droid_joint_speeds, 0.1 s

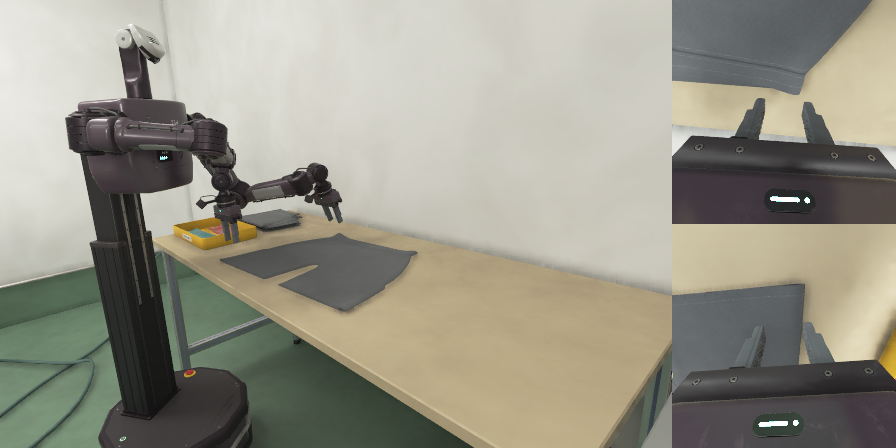R joints 85 -16 -106 101 -75 -10 148, 233 135 82, 3 4 -100, -86 51 0, 46. L joints 15 23 -8 92 47 -96 17, 535 416 90, 19 32 -93, -86 52 0, 45. Torso joints 765. Base. Camera 971 -1080 455, -27 93 -24, 96 26 -5

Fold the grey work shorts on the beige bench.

[-0.11, -0.05, -0.13, -0.08, 0.09, -0.10, -0.03, 0.58, -0.05, -0.17, 0.19, -0.15, -0.04, 0.25, -0.13, 0.59, 0.001, 0.000, 0.000, 0.00]
